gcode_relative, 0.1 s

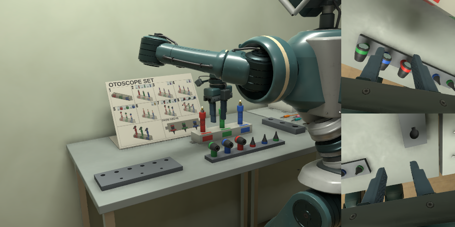R 337 -227 954, 0 -1 -100, 1 -100 1, 40. L 364 137 933, 1 0 -100, 23 -97 0, 46. Base. Camera -587 796 1248, 87 -42 -24, -44 -89 -5

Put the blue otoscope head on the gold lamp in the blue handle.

T2 G91 G1 X-18.7 Y1.9 Z-9.8 A0.0 B-0.1 C-3.1 S45.6
